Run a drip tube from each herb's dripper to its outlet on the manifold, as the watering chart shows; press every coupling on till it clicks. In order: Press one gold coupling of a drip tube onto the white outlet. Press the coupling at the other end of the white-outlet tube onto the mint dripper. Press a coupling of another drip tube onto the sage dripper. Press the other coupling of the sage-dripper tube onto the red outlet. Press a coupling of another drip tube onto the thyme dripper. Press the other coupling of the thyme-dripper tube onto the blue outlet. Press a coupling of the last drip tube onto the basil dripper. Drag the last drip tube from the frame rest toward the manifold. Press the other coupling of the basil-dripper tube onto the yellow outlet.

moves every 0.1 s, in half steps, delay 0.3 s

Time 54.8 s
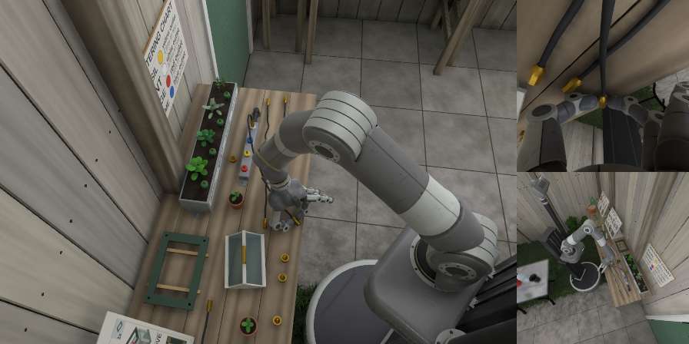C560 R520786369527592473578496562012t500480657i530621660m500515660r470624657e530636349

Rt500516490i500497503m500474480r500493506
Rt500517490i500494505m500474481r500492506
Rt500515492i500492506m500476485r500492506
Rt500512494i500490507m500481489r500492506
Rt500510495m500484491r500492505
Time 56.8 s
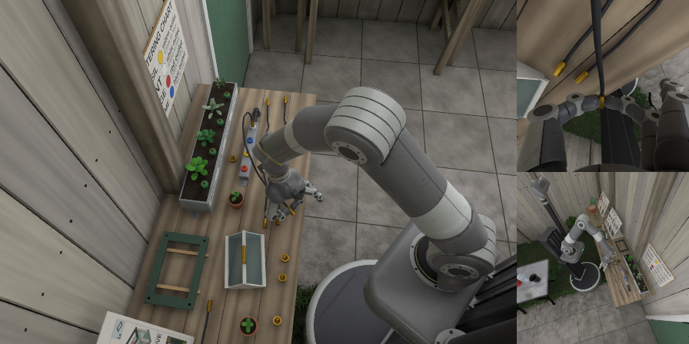C560 R514772375516598490576494564007t500482657i530600674m500512660r470593677e540622338

R453480538527492525500t500515491m500475483r500501500
R452480540526492526500t500517489m500472480
R449480540526490526500t500519488i500499500m500470477
R449480540524488527500
R446480543521486528500t500520488i500499500m500469477
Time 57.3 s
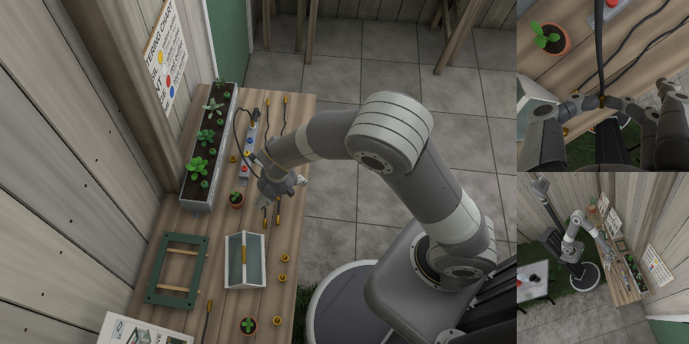C560 R501766386494598516573493568006t500483657i530598675m500512660r470595676e545617332

R447478546521486528500i500498501
R445476545521486528500
R442474541518486529500
R443472544517484530500e524506567
R444472546517482530500e524510571
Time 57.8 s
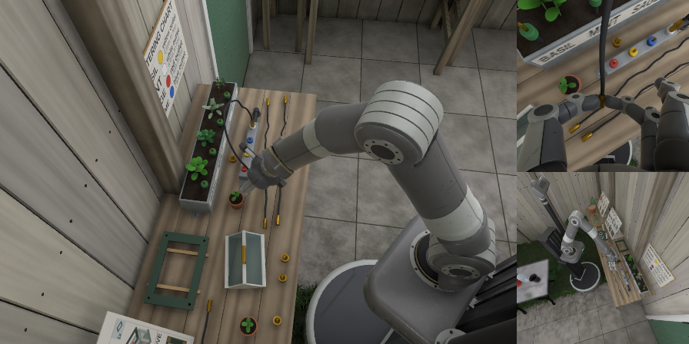C560 R486760398467588534566496575006t500483658i530596676m500512660r470595676e548616339

R444472542514480531500e522518575
R445474540514480531500
R445476540512478532500
R449478538512478532500
R454480536513478530500
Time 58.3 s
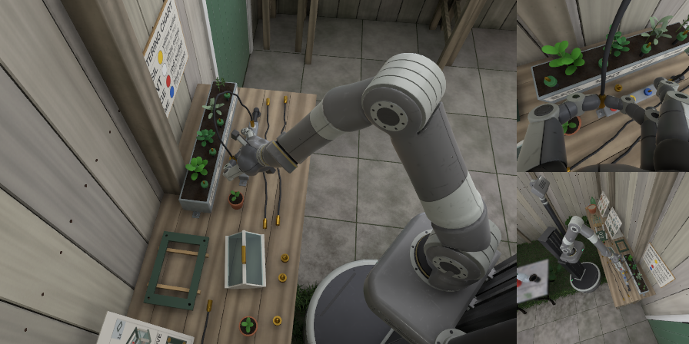C560 R470752410440570539553499585006t500483658i530595677m500512661r470595676e553620356

R459484532512480528500
R466488527508484523500
R477492519506488517500
R487494511505492512500
hold
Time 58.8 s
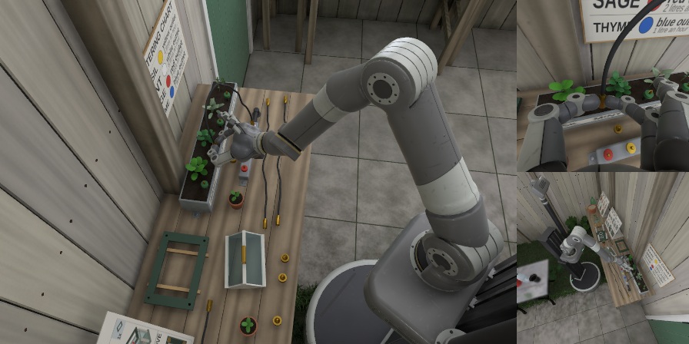C560 R456746419418547532537500593006t500483658i530595677m500512661r470595676e557629374

R499500502t500517490i500498500m500472480r500498501
Rt500514492i500495502m500476484r500494502
Rt500510494i500495502m500481488
R500502500499500502500t500509495i500498501m500483490r500497501
R504512498502500508500i500501499r500502499
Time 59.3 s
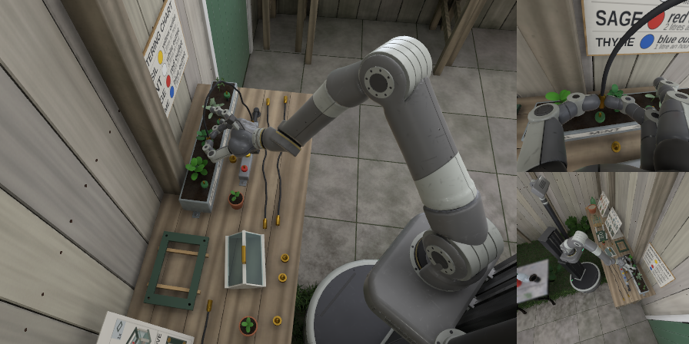C560 R454745421413540529532500595006t500483658i530593677m500512661r470594677e557632377

R507524495505500512500
R505526496502502508500t500510494i500503499m500482489r500504499
R501520498i500503499r500503499
R500516500t500509495m500483490
R499514502
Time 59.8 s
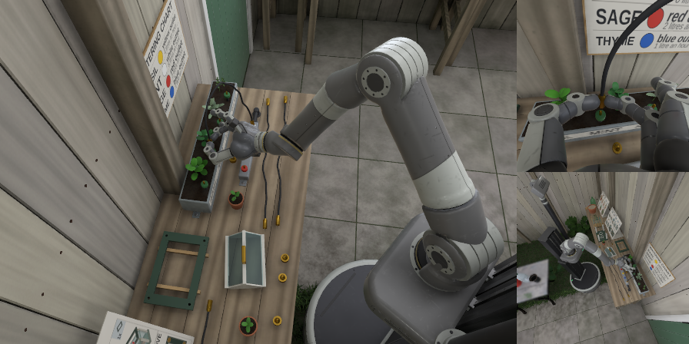C560 R455749420411535530532500595006t500483658i530591677m500512661r470592677e556636381

R500512500
R501514498
R501518498e490514506
R500524500t500510494m500482489e489518507
R500530500t500512493i500501500m500479486e490522510
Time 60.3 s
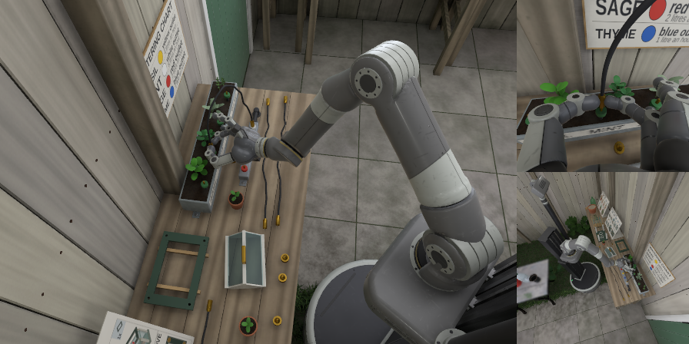C560 R454753420411535531533501594006t500483658i530594677m500512661r470594677e555640383

R501532498t500514492m500476484e491524511
R503532499498500499500t500516490m500473482e492520509
Rt500518489m500471479
Rt500520487m500468476
hold
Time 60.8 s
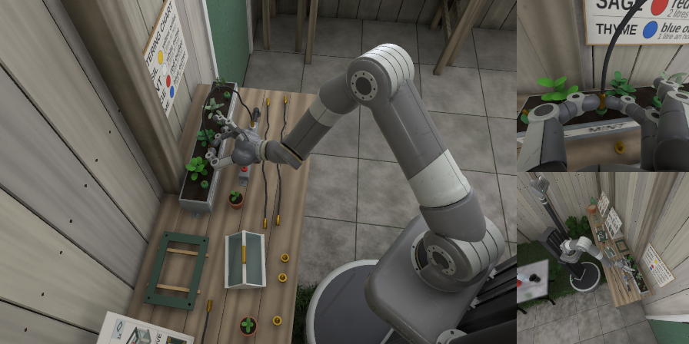C560 R454756420411533531533500594006t500483658i530595677m500512660r470594677e553643385

R500520500t500515491m500475483
R500512500t500505497m500490495
R500504500t500499500m500501500
R500502500t500498500m500502500
Rt500496500m500504500
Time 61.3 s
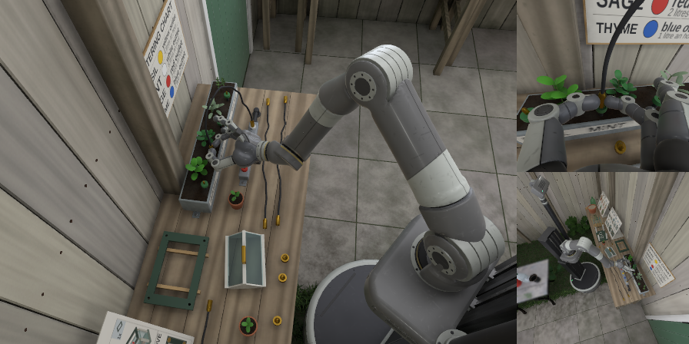C560 R454756420411533531533500595006t500483658i530595677m500512660r470594677e553643385

R498500499t500495500m500504500
Rt500494500i500515492m500507500r500515492
Rt500498500i500522487m500505500r500517491
Ri500522486m500503500r500517490
Ri500514490r500516489
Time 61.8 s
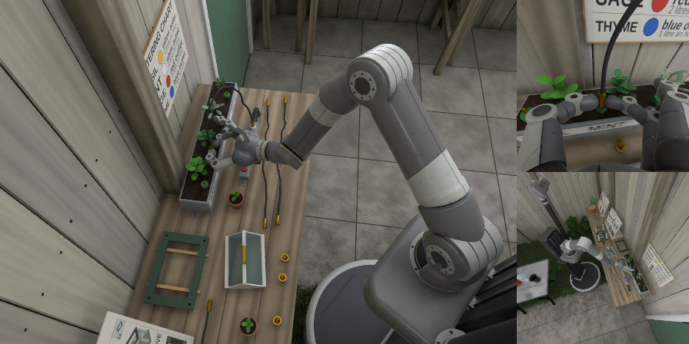C560 R454756420411534531533501594014t500479658i530595676m500516660r470594676e553642384

R508498498i500509492r500514490
R515494495i500506495r500510492
R526490492i500504496
R534488489t500498501m500503500r500502498
R546486485
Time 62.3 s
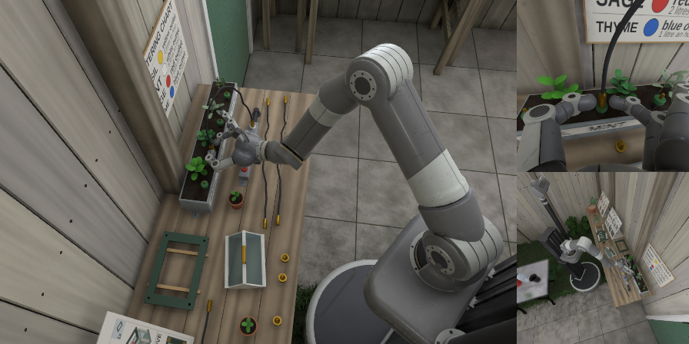C560 R456755420411534531533501594020t500477657i530621660m500520660r470621660e554641384

R556488483t500498500i500503497r500501499
R562490487497502498500i500503497
R567492495493504496500i500503497e531470490
R575496506490508494500e535468488
R581502519484512491500i500506495e539468488
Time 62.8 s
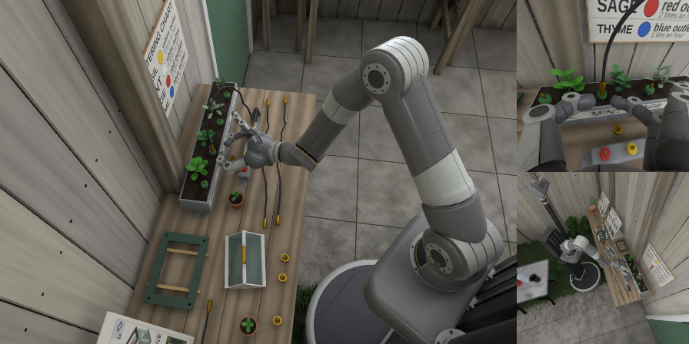C560 R466752417411534531533500594024t500476658i530619662m500523660r470624657e560636383

R589506534479518488500i500507494e544466484
R591508542478520485500i500508493e543466481
R587510549477522484500i500503497e540470482
R580512557477522484500e536476486
R573516562479524484500
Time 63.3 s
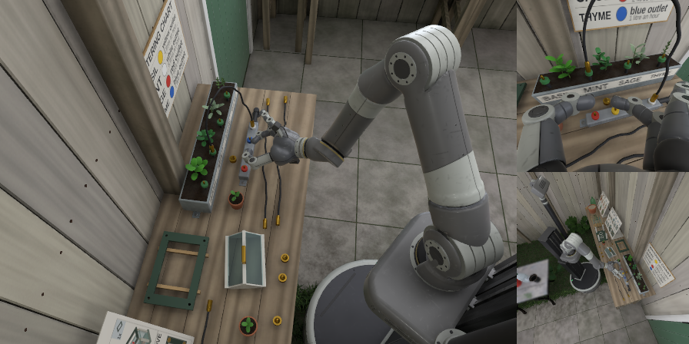C560 R490752421419546536545511589024t500475657i530623659m500523660r470624657e573626379

R564518566480524482500
R551518568482526483500
R540518571484528484500
R527520573485528482500
R515522575487528483500
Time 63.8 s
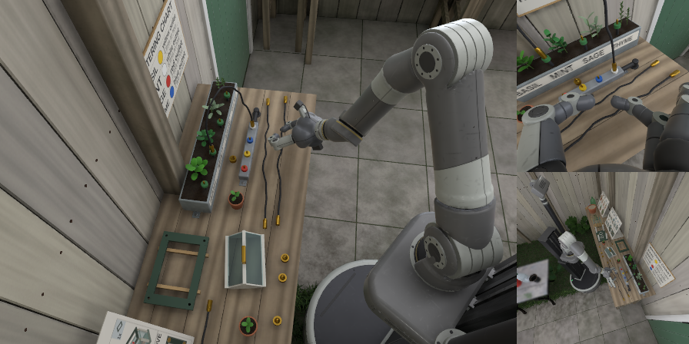C560 R511757437435564541565520573025t500475658i530624657m500523660r470624657e580622377

R505522576489530482500
R494522575492530482500
R482522572494532483500
R475520573495534481500
R466520573496534479500
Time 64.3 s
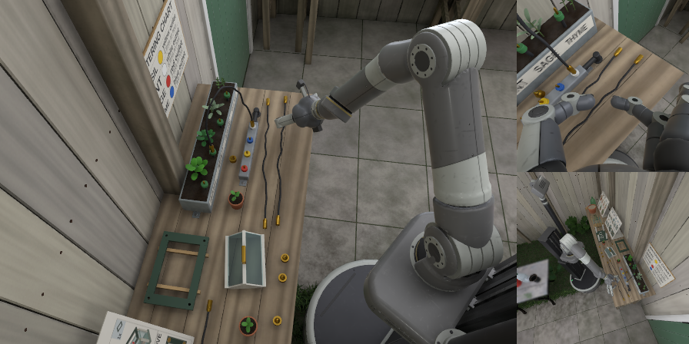C560 R517763458457578546585517550025t500475658i530625657m500523660r470624657e574627381

R457520572497532480500
R452520569499534481500e394578493
R452518565500534479500e405588497
R455516555502530480500
R461514545502524485500
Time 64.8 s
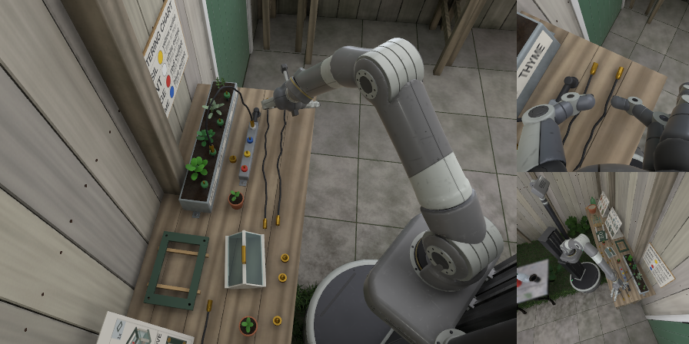C560 R510770478486586549598504521025t500475658i530625657m500523660r470624657e549643382

R471510532503516490500
R482506520503510495500
R492504507502504497500
hold
hold
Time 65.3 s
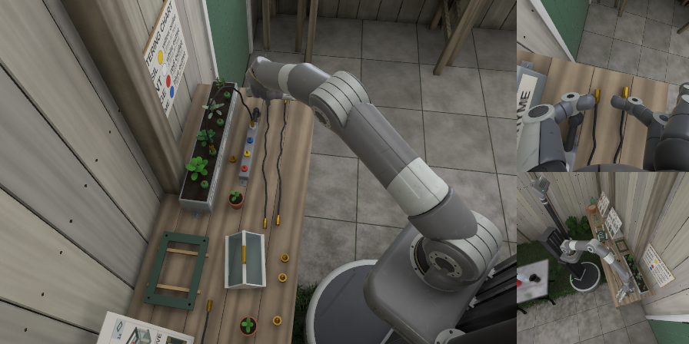C560 R501773491509587549600491498025t500475658i530625657m500523660r470624657e535663383

hold
R498512499
R498524499500502500500
R499534497
R499538497502502501500
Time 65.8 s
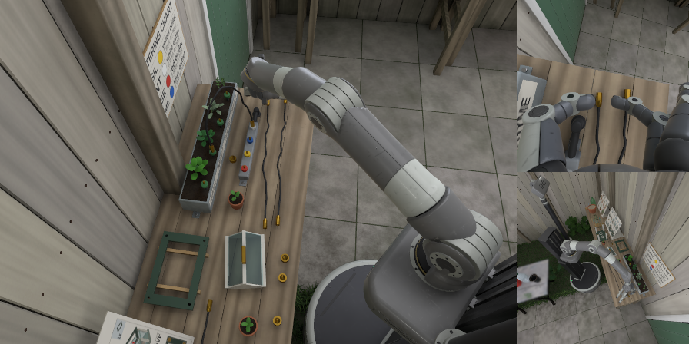C560 R500774491511586550599490497025t500475658i530625657m500523660r470624657e534664383

R501536498
R500530500
R500522500
R500514500
hold
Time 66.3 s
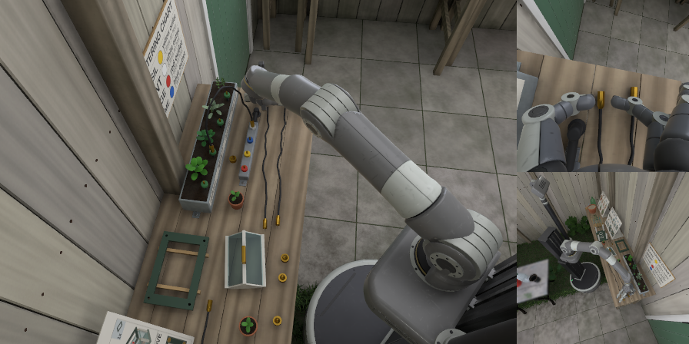C560 R500783491511586550599490495025t500475658i530625657m500523660r470624657e532670384

R501504498
Rt500503501m500495500
Rt500504501
Rm500494500
Rt500504500m500494499
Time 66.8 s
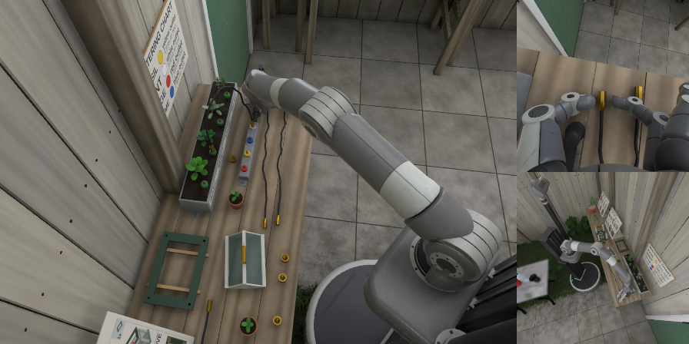C560 R500785491511586550599490495023t500476657i530625657m500522660r470624657e532671384

Rm500494499
Rt500503500m500495500
Rt500503500m500495500
Rt500500501m500501500
Rt500501499i500498502m500496497r500498502
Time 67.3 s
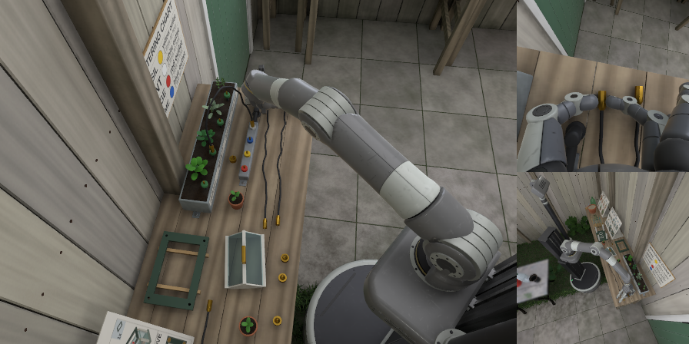C560 R500785491511586550599490495010t500481657i530625657m500514660r470624657e532671384

Ri500496504r500496504
Rt500503499i500495504m500494498r500495504
Ri500497503
R500502500
Ri500498501r500498502
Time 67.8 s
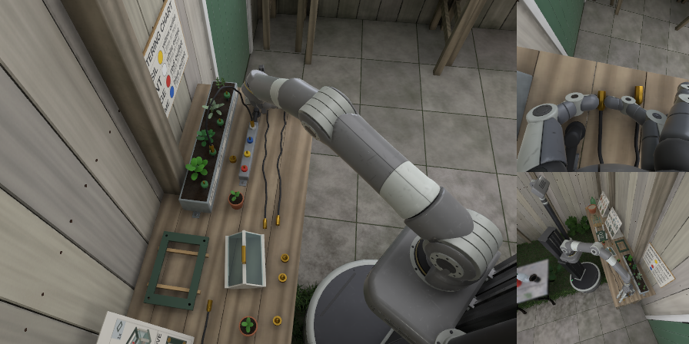C560 R500785491511586550599490495008t500481657i530621660m500512659r470621660e532671384

Ri500499500
Ri500499500r500498502
R502496501i500499501
R502486501
R500474500t500503499m500495498
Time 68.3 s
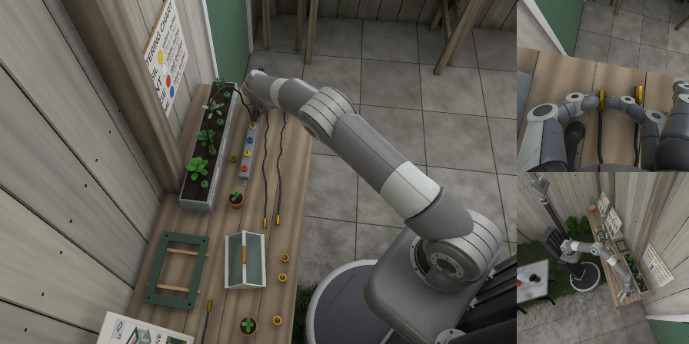C560 R500785491511586550599490495007t500482658i530618662m500512660r470619662e532672384

R500468500t500504498i500498502m500494497r500499501
R499468497497504501500t500505498i500496503m500493497r500497502
R500472496494508503500i500495503m500492496
R498474492490512506500t500506497r500497502
R499480486486518508500i500495503m500490495r500495504
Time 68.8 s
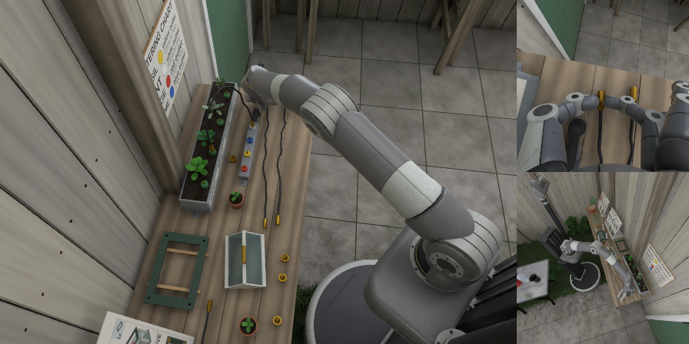C560 R500779490512586549599490494007t500482658i530616664m500512660r470617663e533667383

R498486483482524511500t500507496i500495504r500493504
R497490480480526514500i500495504m500489494r500495503
R498494476479528516500t500508496i500497502m500488494
R500496475478528515500i500499500m500487493r500499501
R497500473478528515500t500509495
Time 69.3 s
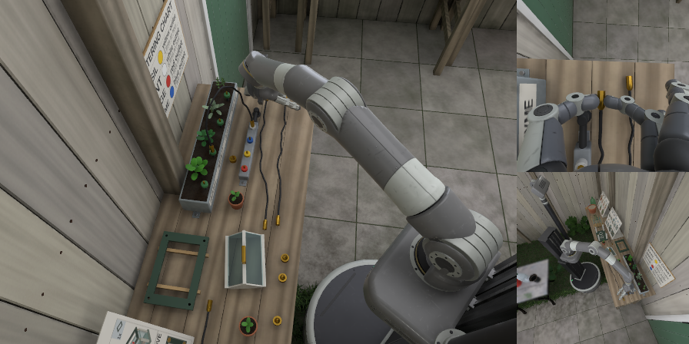C560 R499774487512592537598496479006t500482658i530609669m500511660r470610669e536665385

R498500476478528515500i500502499m500486492
R497502473479526513500t500510494i500502499m500485491r500500499e525506521
R500502472480526514500r500501499
R499500469479526516500t500511494m500484490
R499498469479526516500
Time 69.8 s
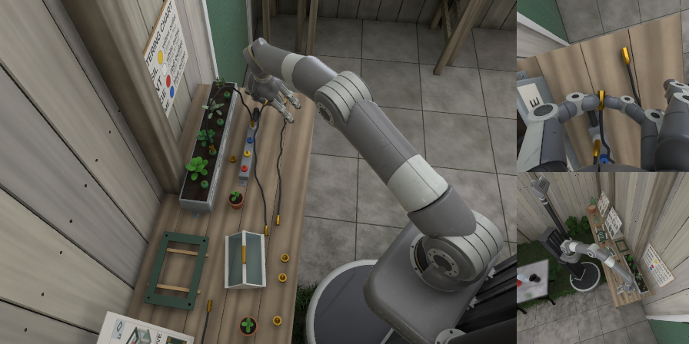C560 R498774478504599514587503451006t500482658i530609669m500511661r470608670e542666391

R501498470480524514500t500512493i500499500m500483489r500499501
R499496469480524514500
R499490469480524514500i500499501m500481488r500498501
R500490468482522515500
R500490468483522513500t500513492i500498501m500480487r500498501
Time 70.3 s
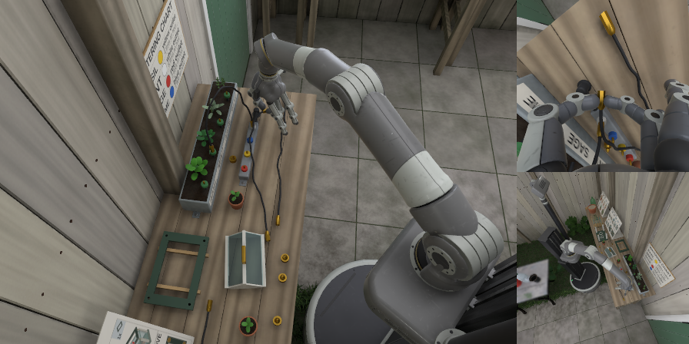C560 R498774470491600497572504431006t500482658i530608669m500511661r470608669e548664394

R499490469483522513500
R499490469483522513500t500514491i500497501m500478486r500498501
R501490470485520514500i500498501m500478485r500497502
R501490470485518514500i500496503r500495503
R501490470486518513500t500515490i500494503m500477484r500494503
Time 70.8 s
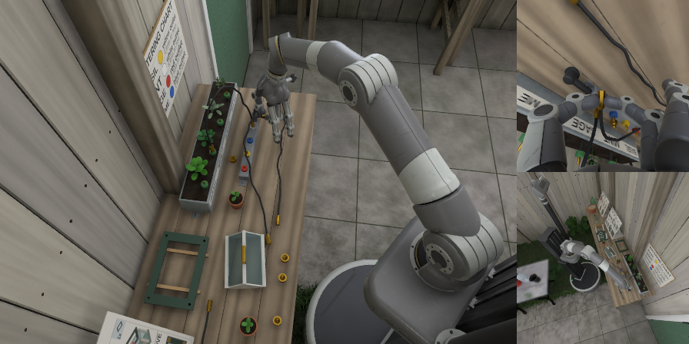C560 R497771461476596485555500417006t500482658i530605671m500511661r470606670e555657395

R501490473486518513500t500513492i500492504m500481488r500492504
R501488473488518514500t500510494i500493503m500484490r500493503
R502488476489516512500t500511493i500495502m500482489
R500490475489514512500i500497502m500483489r500497501
R499490477490514513500t500511494m500484490
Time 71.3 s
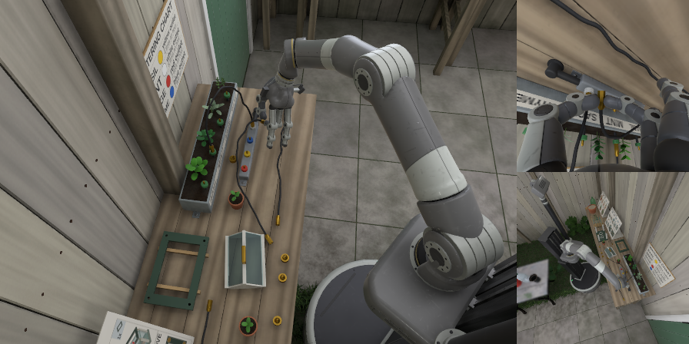C560 R497768453461590479539496408006t500482658i530597675m500511661r470597675e562651395

R503490479490514513500t500512493m500482489
R502488480490514513500t500510494m500484490
R502490480493512512500
R504490481494512510500
R504488484494510510500
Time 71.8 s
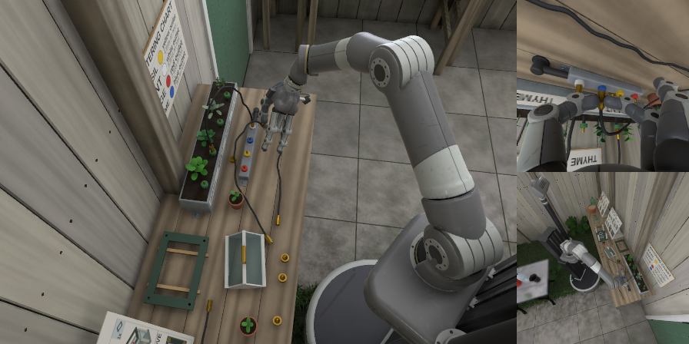C560 R496765447448582477527491404006t500482658i530594677m500511661r470594676e569646395

R502494492496506507500e523494504
R499498497
hold
hold
hold
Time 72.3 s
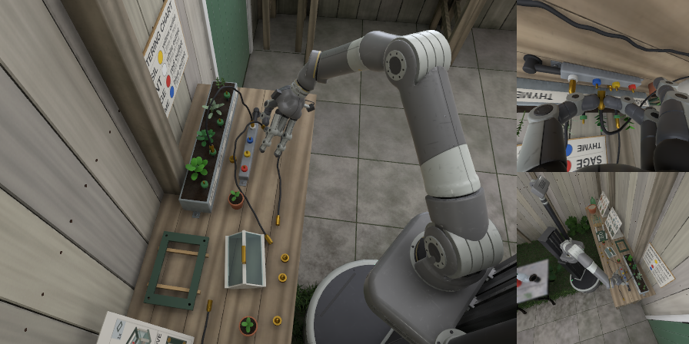C560 R497763444441578479520489403006t500482658i530594677m500511661r470594676e574643395

R503496495499504506500
R504492489497508510500
R505488487497510510500
R502488488497508510500
R503492490499508511500
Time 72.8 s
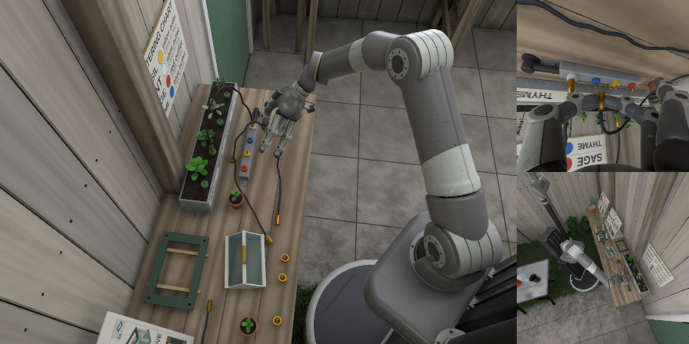C560 R497762442437575480518488402006t500482658i530594677m500511661r470594676e577642395

R504490493499508511500
R506490494499506511500
R505490491499504511500
R508492493501506510500
R512490495501506510500
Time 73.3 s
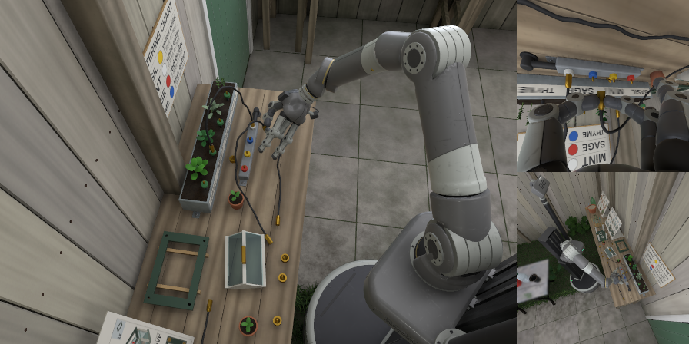C560 R498759440429569483512488401006t500482658i530594677m500511661r470594676e583639395

R519490495502504508500
R525492496502504508500
R530492496501504510500
R533492498501504510500
R532492500504504509500
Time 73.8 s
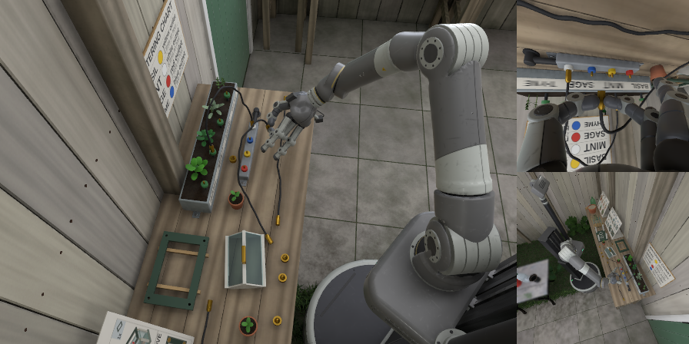C560 R502757438423563488508491401006t500482658i530594677m500511661r470594676e591637395

R529494498505504507500t500512493m500482489
R524494498505502507500t500510494m500484490
R519492499504502509500
R512494500504502509500t500511493m500482489e531506502
R501494498504502509500m500483489e526506503
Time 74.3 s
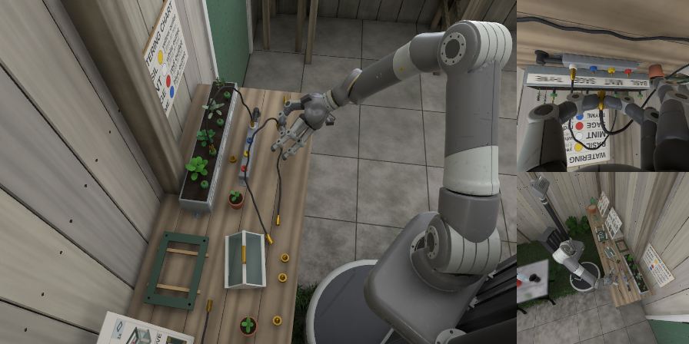C560 R510754438418557494505496400006t500482658i530594677m500511661r470594676e601636394

R488496498503502506500m500482489
R471496498502502505500t500510494m500484490
R454498497502502504500
R439498498
R424498496t500512493m500482489e468514512
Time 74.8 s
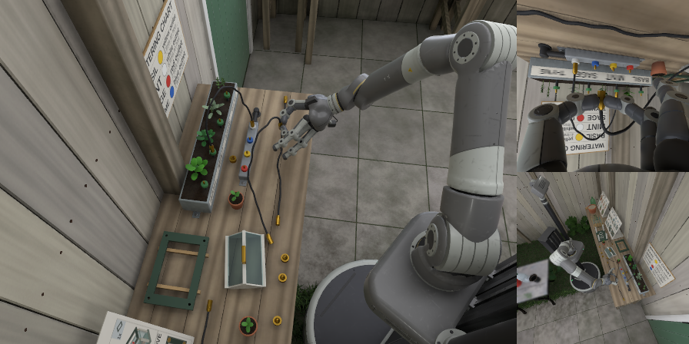C560 R508753438414551497503499400006t500482658i530594677m500511661r470594676e605638395

R416498498t500514492m500479487e464518512
R417498501t500515490m500476484e455518511
R417498504t500517489m500474481
R423496514t500519487m500471478
R431494525t500521485m500468475
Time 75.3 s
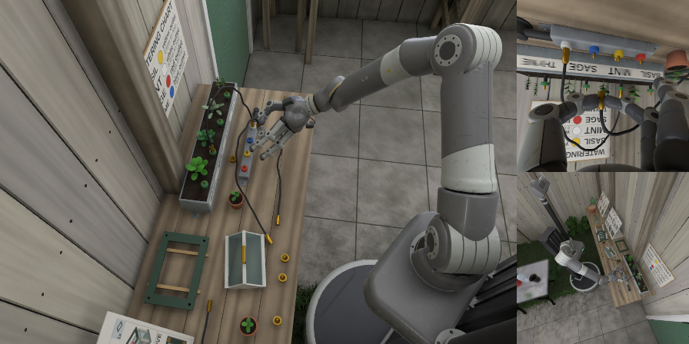C560 R488753438414551497503500400006t500482658i530594677m500512661r470594676e595642398

R436488535
R440484537
R446484534t500522486m500467475
R450484527t500520487m500470478
R460488518502502501500i500499500r500499501
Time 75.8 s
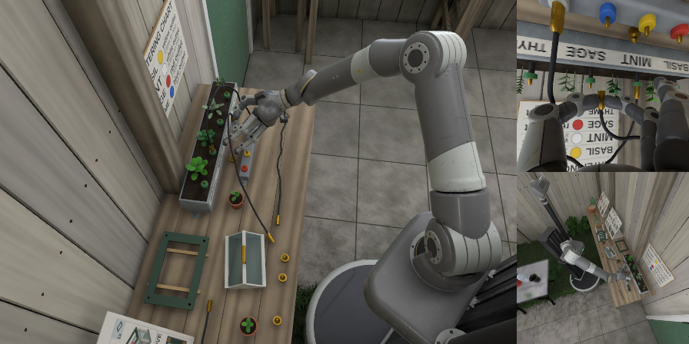C560 R468750445414551497503500400006t500483659i530594677m500512661r470594676e581647399

R469494510t500517489i500498500m500474482r500498501
R485498505t500514492i500497501m500478486r500497502
Rt500512493i500499500m500482489r500498501
Ri500501500r500501500
hold
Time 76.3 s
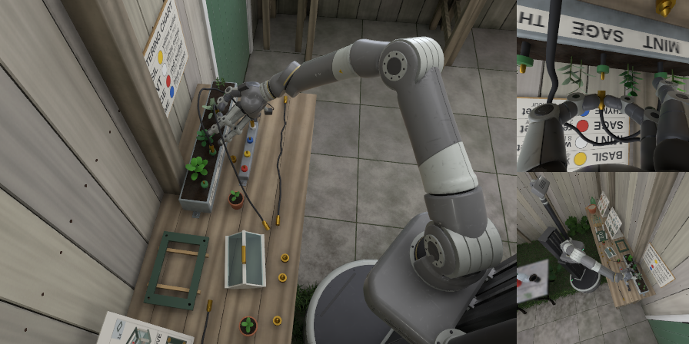C560 R459748449414550498502500400006t500483659i530592677m500512661r470593677e574649399

hold
R504506498496502507500
R509512496495502513500
R510516499496502511500t500513492i500501499m500480487r500501499
R503518499t500515491m500477485
